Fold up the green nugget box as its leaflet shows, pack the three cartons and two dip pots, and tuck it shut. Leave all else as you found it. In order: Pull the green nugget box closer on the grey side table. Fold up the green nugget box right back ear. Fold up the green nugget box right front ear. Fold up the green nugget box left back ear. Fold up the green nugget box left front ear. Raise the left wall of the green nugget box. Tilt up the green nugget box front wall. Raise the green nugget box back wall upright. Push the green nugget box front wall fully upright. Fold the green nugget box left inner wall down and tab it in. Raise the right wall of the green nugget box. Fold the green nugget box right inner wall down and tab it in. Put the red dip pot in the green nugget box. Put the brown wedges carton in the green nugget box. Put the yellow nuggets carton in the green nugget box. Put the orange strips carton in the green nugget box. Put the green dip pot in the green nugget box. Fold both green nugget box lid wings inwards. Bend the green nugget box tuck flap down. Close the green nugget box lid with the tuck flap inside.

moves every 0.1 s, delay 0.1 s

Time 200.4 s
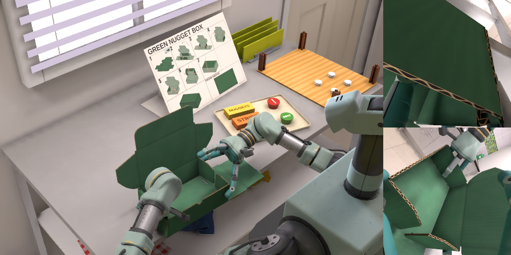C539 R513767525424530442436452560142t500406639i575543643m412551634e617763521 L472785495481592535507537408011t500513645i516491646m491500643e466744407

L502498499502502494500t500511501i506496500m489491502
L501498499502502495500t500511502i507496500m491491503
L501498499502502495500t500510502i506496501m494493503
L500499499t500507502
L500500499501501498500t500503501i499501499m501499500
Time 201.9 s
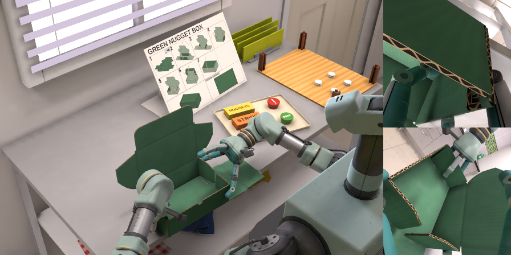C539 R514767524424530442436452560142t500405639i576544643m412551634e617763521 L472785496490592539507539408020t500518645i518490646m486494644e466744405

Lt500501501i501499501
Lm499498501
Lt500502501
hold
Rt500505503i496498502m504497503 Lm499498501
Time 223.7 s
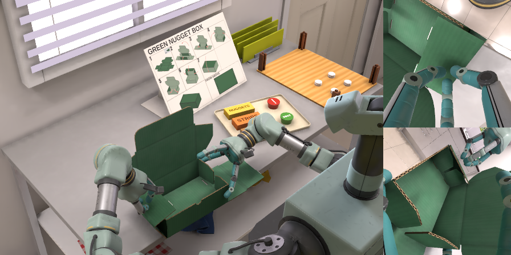C539 R514767524424529443436452560142t500408641i574543645m414550635e617763521 L469763490526592528514525404007t500512647i507496647m488493647e458728406

Lt500495500i496502499m505503500
Lt500495500m505503500
Lt500495500m505503500
Lt500498499m502501499
Lt500495498i493504497m506504497
Lm506504496
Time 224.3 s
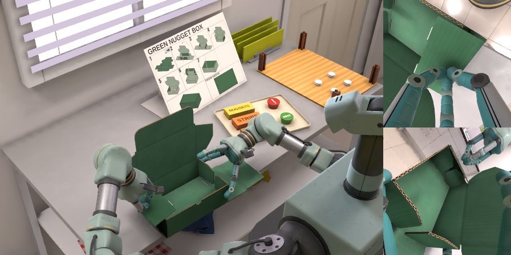C539 R514767524424529443436452560142t500408641i574543645m414550635e617763521 L469763490526592528514525404000t500508647i505496648m493496647e458728406

Lt500495498
hold
Li494504496m506503497
hold
L500500498501500499500
L497501496502500496500
L493503494503500493500t500496498
L490505491505500490500
L491507492505500490500i494503497
L494508494504500492500m505503497
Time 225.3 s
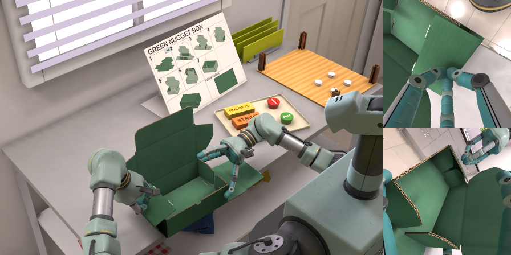C539 R514767524424529443436452560142t500408641i574543645m414550635e617763521 L467764489533589531516527405000t500508647i505496647m493496647e458730403

L499507497
L503505501
L507502504t500497498
L511499507t500492495i488507492m512507493
L514497509t500489493i484509489m515509490
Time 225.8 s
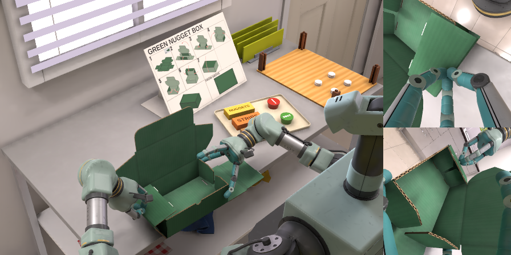C539 R514767524424529443436452560142t500408641i574543645m414550635e617763521 L467766488538586533518528406000t500507647i505496647m493496647e459732402

L516497511t500477485i471517474m528516476
L516498511t500469476i463522459m537521461
L516498510
L513499508m536520463
L510499506i463523460
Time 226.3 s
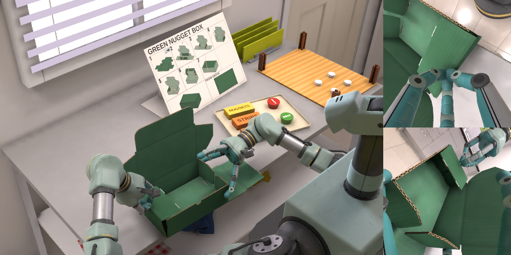C539 R514767524424529443436452560142t500408641i574543645m414550635e617763521 L472765493538586533518528406000t500505645i504496646m494497646e459732405

L507500503t500471478
hold
hold
hold
hold
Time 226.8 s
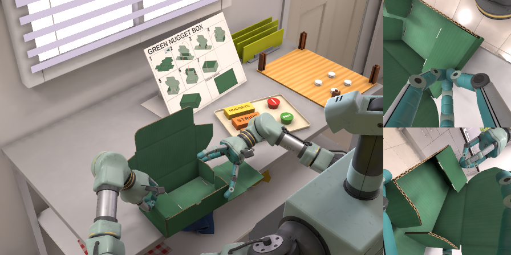C539 R514767524424529443436452560142t500408641i574543645m414550635e617763521 L473765494538586533518528406000t500505645i504496646m494497646e460732406

L502501500498500501500
L503501500497500503500
L504503501495500506500
L505504502494500508500
L505506502493500509500
L505508502493500509500
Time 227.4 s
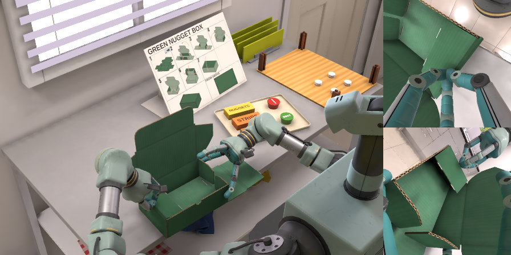C539 R514767524424529443436452560142t500408641i574543645m414550635e617763521 L474765494533590529516525405000t500505645i504496646m494497646e459730409

L504509501493500509500
L504511501493500508500e505501515
L503512501494500507500
L503513500494500506500
L502513500495500505500
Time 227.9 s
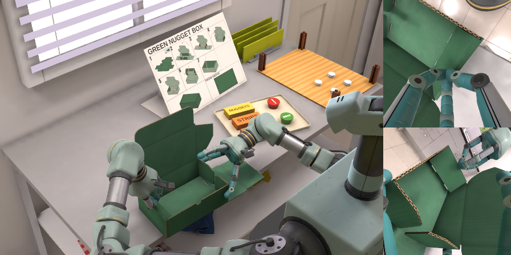C539 R514767524424529442436452560142t500408641i574543645m414550635e617763521 L475767495523595522514519403000t500505645i504496647m495497645e460728414

L501511499496499504500
hold
hold
L499505497499500501500
hold
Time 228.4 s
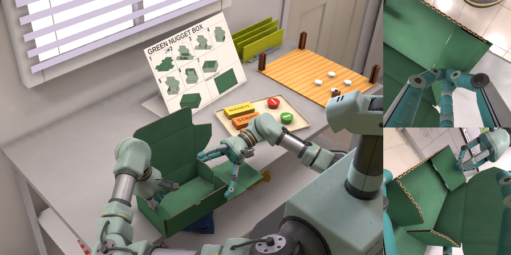C539 R514767524423529443436452561142t500409641i574543645m414550635e617763521 L476769496519596519513517402000t500505645i504496647m495496645e461728416

hold
L498501497
L497496496
L497489496
L496481495500499499500
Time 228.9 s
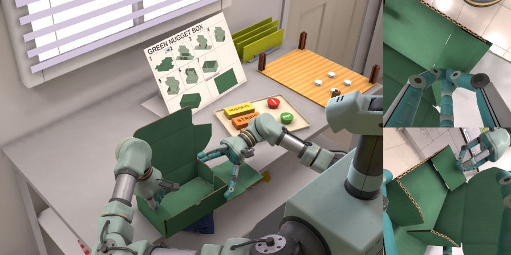C539 R514767524424529443436452561142t500409641i574543645m414550636e617763521 L475769495519596518513516402000t500505645i504496647m495497645e460728416

L493478493503500496500
L490480490506500492500
L485486486510500488500
L480493483513500484500
L477500481514501482500
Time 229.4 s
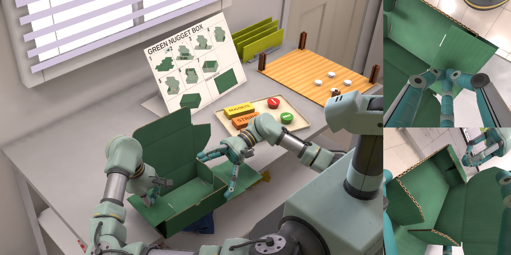C539 R514767524424529443436452560142t500409641i574543645m414550635e617763521 L472762492527593524515521403000t500505645i504496647m494497645e458727408

L477505481514501481500
L481507484512501485500
L487506488509500489500t500476482i468520468m531518471
L493503493506500494500t500482487i474516477m525515479
L497501497503500497500t500488492i481511485m517511487
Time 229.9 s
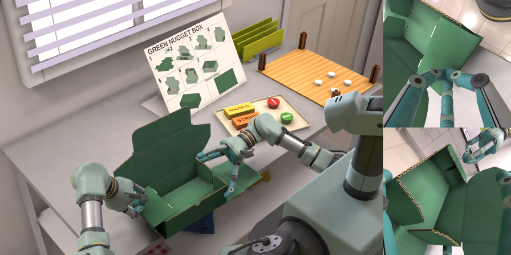C539 R514767524424529443436452560142t500408641i574543645m414550635e617763521 L464764487546580538520533408000t500505645i504496647m494497646e458733398

Lt500494496i489507492m509506493
Lt500500499i497502498m502501498
Lm502502498
hold
L502499499
L502500499t500502501i501499501m499499501
L503502499t500500501m500500501
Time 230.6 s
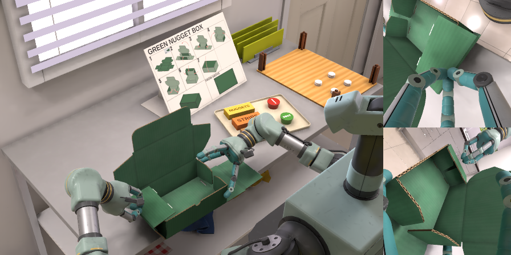C539 R514767524424529443436452560142t500408641i574543645m414550635e617763521 L464764486547579540520534408000t500509646i505497647m492497646e459734398

L503505499
L503507499t500498500i499500499m503501500
L505507501t500497500i499501499
L507504503t500496497i492505495m506503496e505507507
L510500506t500484489i477514482m521512483
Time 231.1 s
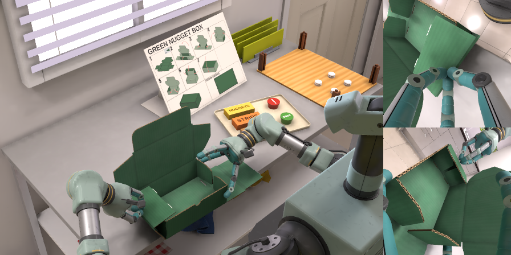C539 R514767524424529443436452560142t500408641i574543645m414550635e617763521 L464767486547579540520534408000t500508647i506495647m492497647e459735398

L513499508t500474480i465520466m533519468
L515499510t500471477i463522460m535520463
L515499510t500472478i464521461m535519464
L515501510t500472479m535519465
L514502509
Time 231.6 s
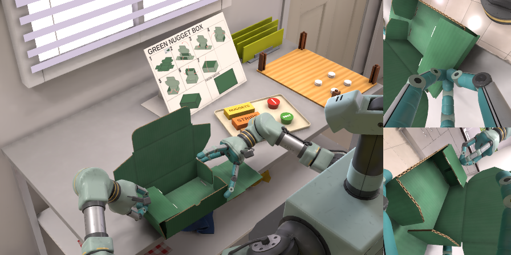C539 R514767524424529443436452560142t500408641i574543645m414550635e617763521 L469766490547579540520534408000t500506644i503497646m494498645e460736401

L512502507i464522462m536519465
L508501505
hold
L504500501
hold
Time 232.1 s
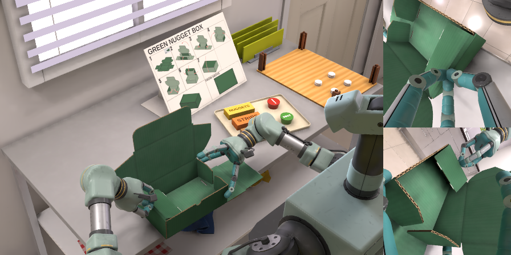C539 R514767524424530443436452560142t500408641i574543645m413550635e617763521 L472767492547579540520534408000t500506644i503497646m494499645e461737402

hold
L503500500498500501500
L504501501497500504500
L504501501494500508500
L505502501491499511500
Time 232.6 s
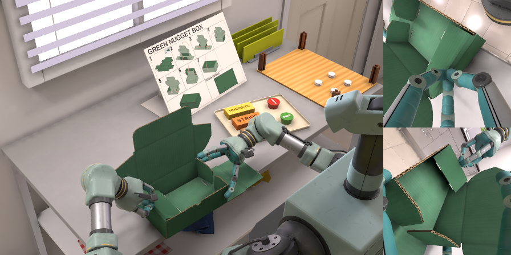C539 R514767524424530443436452560142t500408641i574543645m413550635e617763521 L472767492544581538520532407000t500506644i503497646m494499645e461736403

L505503502489499514500
L505504502488499515500
L505505502488499515500
L505505501489499514500
L504506501491500511500
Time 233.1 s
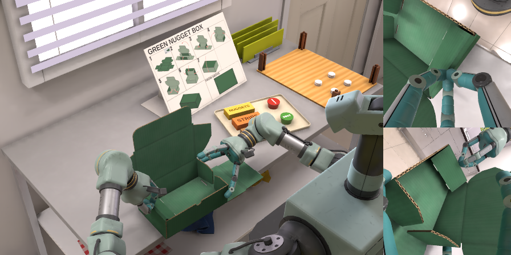C539 R514767524424530443436452560142t500408641i574543645m413550635e617763521 L472767492527593526516522404000t500506644i503497646m494498645e459729409

L503506500493500507500
L502507500
hold
hold
hold
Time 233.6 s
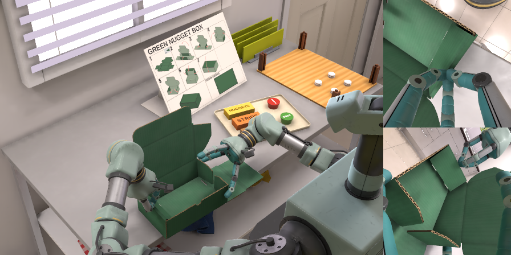C539 R514767524424529443436452560142t500408641i574543645m413550635e617763521 L473767493521595521515518403000t500506644i503497646m494498645e459727412

L502507499498500502500
R499499498 L502508500496500505500
L503509500493500509500
R499499497 L504510501490499512500
R499499497 L504511501488499514500e506493525
R498499497 L504512501488499514500
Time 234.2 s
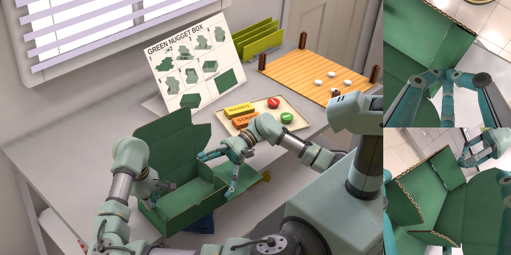C539 R514767524424530443436452560142t500408641i574543645m412550634e617763521 L473767493512598515514513402000t500506644i503497646m494498645e459723417

R498499497m504498503 L504513501488499514500
R498499496 L503513501488499513500
L503514500490500511500
Rt500502501i498499500m507496504 L502514500493500507500
Rt500503502i497498501m509496506 L501514499496500504500
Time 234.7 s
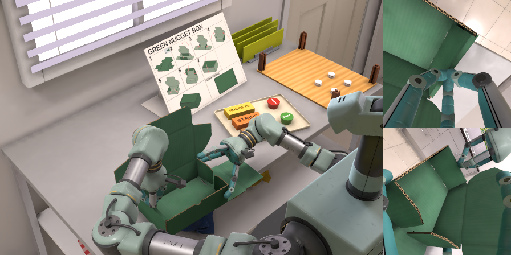C539 R514767523423529443436452561142t500409641i574543645m411551633e617763521 L474767493494600501513502401000t500506644i503497646m494498645e461718425

Ri497498501m509495506
Rt500503502i497498502m510495507
Rt500503501i499499500
Rt500502501m508495506
Ri502501499m507496505
